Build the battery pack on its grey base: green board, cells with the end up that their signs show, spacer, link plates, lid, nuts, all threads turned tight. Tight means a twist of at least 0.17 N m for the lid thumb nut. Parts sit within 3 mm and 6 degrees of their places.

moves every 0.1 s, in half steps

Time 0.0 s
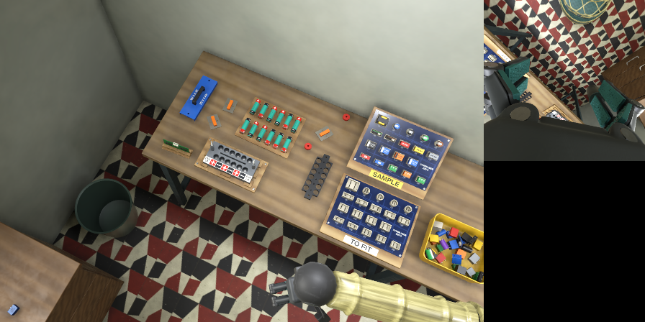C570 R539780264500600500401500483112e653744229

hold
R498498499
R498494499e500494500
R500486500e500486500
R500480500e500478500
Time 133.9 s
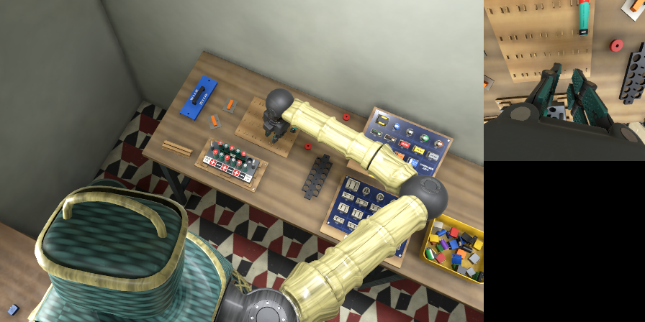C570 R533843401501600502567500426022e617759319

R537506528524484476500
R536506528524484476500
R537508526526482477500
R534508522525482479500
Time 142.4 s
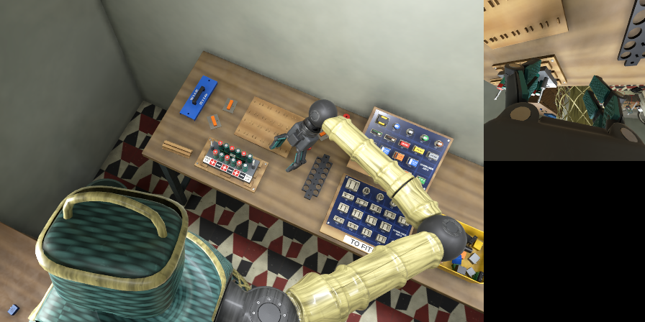C570 R542842378459587473556501417087e629768295

R575508477515474478500e520472472
R573512476516474479500e520476467
R570512477516474479500e520480463
R566514478518476480500
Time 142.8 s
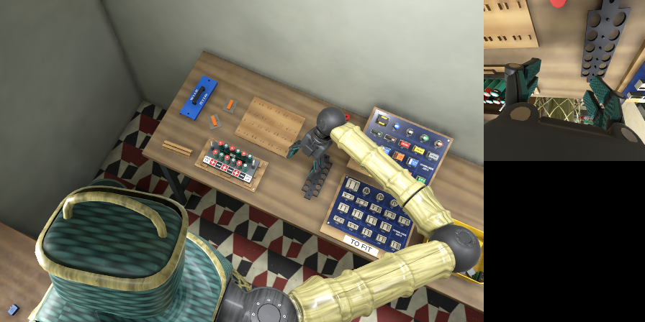C570 R558845373477595478571500430086e633763288

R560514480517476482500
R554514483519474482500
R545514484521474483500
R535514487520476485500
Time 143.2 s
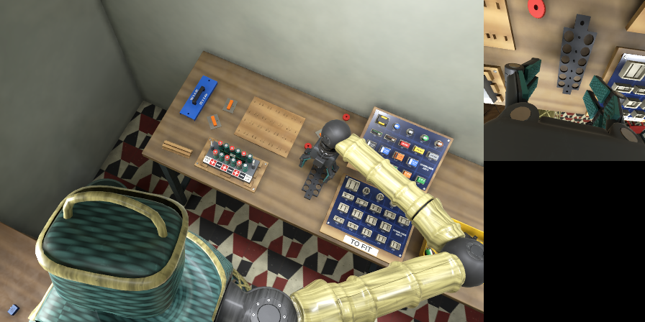C570 R569848370493599490583500444086e637759279

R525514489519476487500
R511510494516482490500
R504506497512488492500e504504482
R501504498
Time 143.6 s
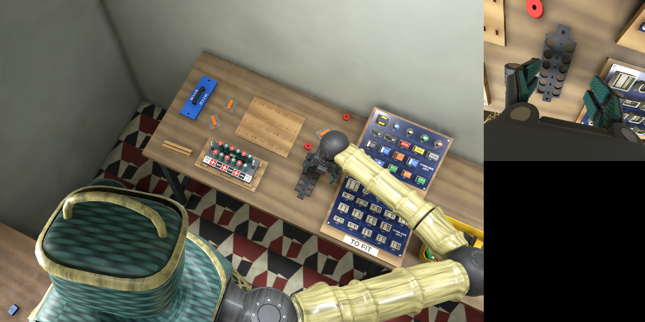C570 R572850368500600500589500455086e638759274

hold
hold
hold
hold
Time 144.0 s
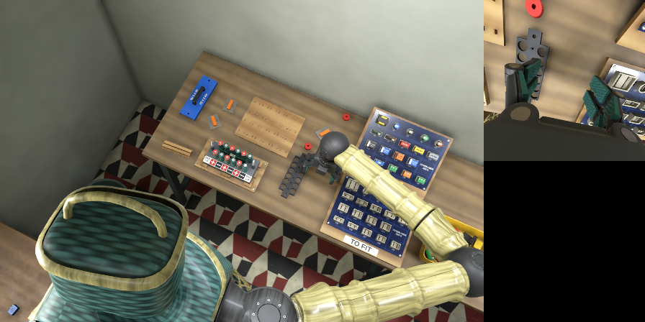C570 R572850368500600500589500455086e638759273

hold
hold
R486490502
R468480503
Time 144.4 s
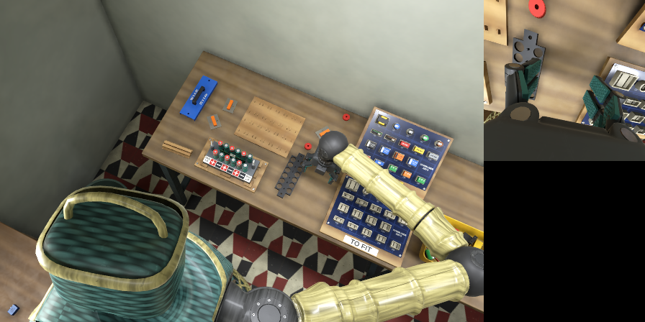C570 R570849369500600500589500455086e638759274

R443480504500502500500
R424488507e486512544
R418500506e481522551
R425508505500502500500e477526549
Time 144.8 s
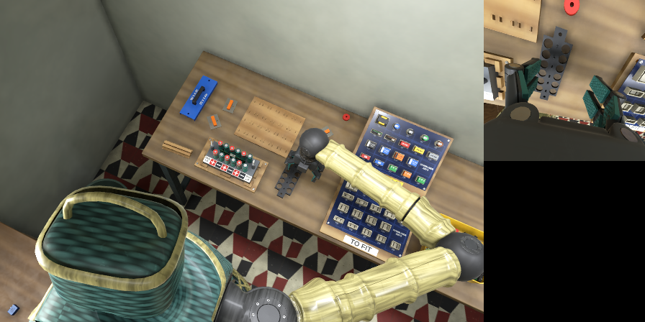C570 R556847369500600500589500454086e635761283

R445514505
R466518502
R487514500
hold
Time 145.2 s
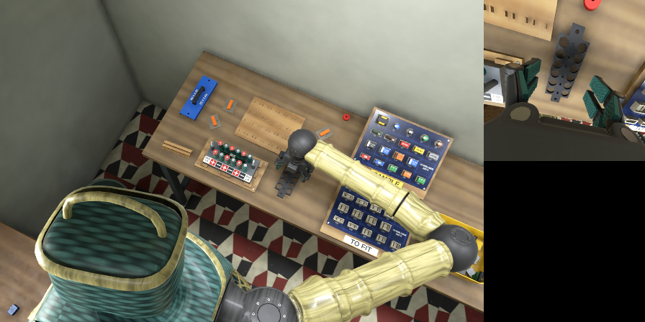C570 R548850370500600500588500453086e632765288

hold
hold
R498520499
R498540499500502500492
R498546499
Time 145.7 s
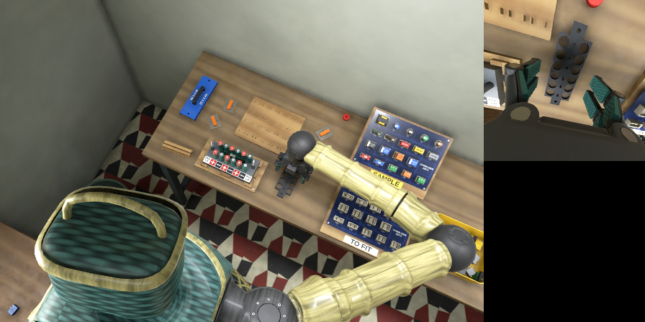C570 R548855370500600500588500453086e632766289

R500538500
R498532499
R498528499
R500516500
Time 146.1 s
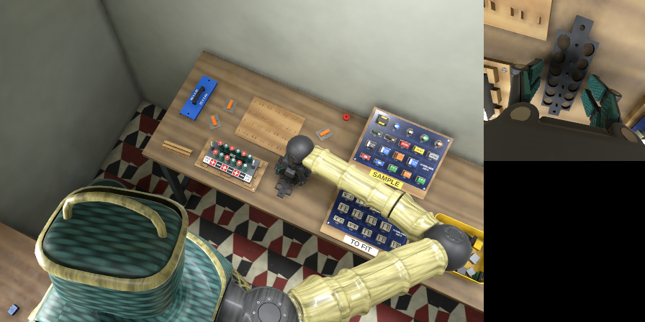C570 R548862370500600500588500452078e631769289

hold
hold
R498498499500500500460
R498500499500500500460e499506497
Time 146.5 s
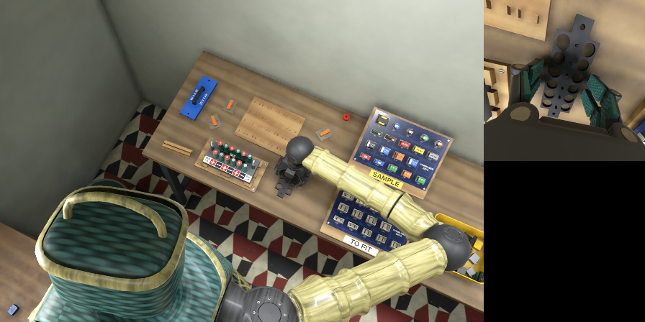C570 R548863370500600500588500452078e631769289

R500500500500500500460e499506497
R500500500500500500460e498506499
R500500500500500500490e500500500
R498500499500500500490e499500502
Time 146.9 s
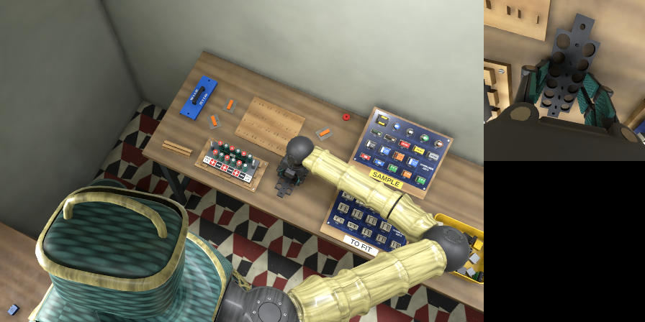C570 R548863370500600500588500452062e631770289

R497488501500496500490e502494501
R497466501500490500500e504486500
R495444502500482500500
R489430504500474500500
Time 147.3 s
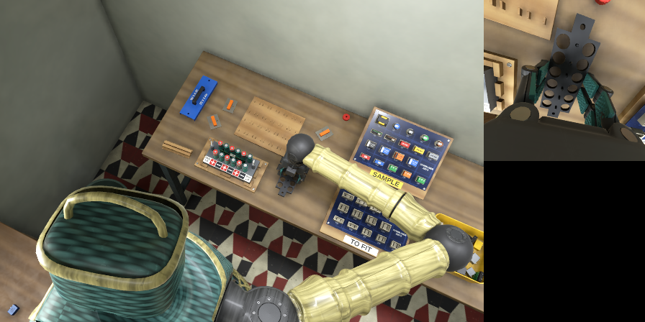C570 R548856370500600500591500459062e632767289

R480426506500466500500
R473432510498464499500
R465440513498464499500e492478532
R460446515500464500500e488482534
